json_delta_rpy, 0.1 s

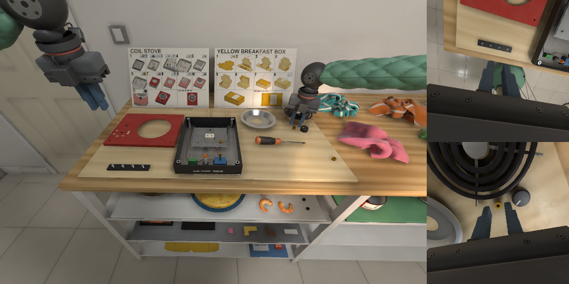R 771 -352 46, 0 0 -100, -42 -91 0, 24. L 528 300 264, 14 0 -99, 0 -100 0, 15. Base. Camera 146 2 476, 75 1 -66, 2 -100 0

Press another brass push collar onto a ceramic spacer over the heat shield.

{"right": {"position": {"x": 0.6, "y": -0.2, "z": -5.2}}}
